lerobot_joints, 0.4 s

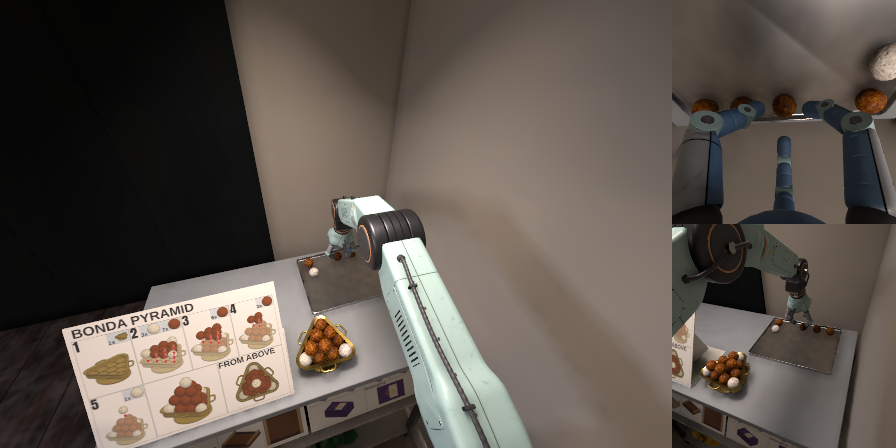R joints 14 58 54 2 43 -61, 708 -180 66, 29 -7 -95, 67 73 15, 47, tips 0 -32 146, 27 16 147, -27 16 146. Torso joints 291. Base. Camera 49 170 739, 72 -37 -59, -46 -89 0
{"j1.pos": 13.9, "j2.pos": 58.4, "j3.pos": 54.4, "j4.pos": 2.0, "j5.pos": 43.2, "j6.pos": -61.2, "grip.pos": 33, "thumb_x.pos": 0.0, "thumb_y.pos": -32.1, "thumb_z.pos": 146.5, "index_x.pos": 27.0, "index_y.pos": 15.6, "index_z.pos": 146.5, "middle_x.pos": -27.1, "middle_y.pos": 15.9, "middle_z.pos": 146.4, "t1.pos": 291.3, "forward.pos": 0.0, "left.pos": 0.0, "turn_left.pos": 0.0}

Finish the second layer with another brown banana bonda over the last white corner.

{"j1.pos": 13.8, "j2.pos": 58.9, "j3.pos": 53.7, "j4.pos": 2.0, "j5.pos": 42.9, "j6.pos": -61.0, "grip.pos": 33, "thumb_x.pos": 0.0, "thumb_y.pos": -32.9, "thumb_z.pos": 146.4, "index_x.pos": 27.1, "index_y.pos": 15.6, "index_z.pos": 146.5, "middle_x.pos": -27.2, "middle_y.pos": 15.9, "middle_z.pos": 146.3, "t1.pos": 291.3, "forward.pos": -0.2, "left.pos": 0.1, "turn_left.pos": 0.0}
